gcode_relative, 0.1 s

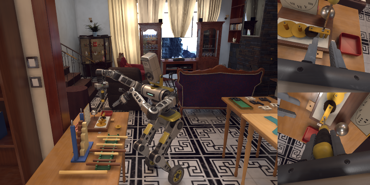R 521 -158 1017, -2 1 -100, 100 3 -2, 29. L 446 -95 938, 63 -53 -57, -64 -77 1, 25. Base. Camera 1307 1345 1553, -59 -75 -29, -78 62 -2

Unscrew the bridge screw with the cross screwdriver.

T1 G91 G1 X-0.4 Y0.9 Z-0.5 A0.0 B-0.4 C-12.5 S19.1
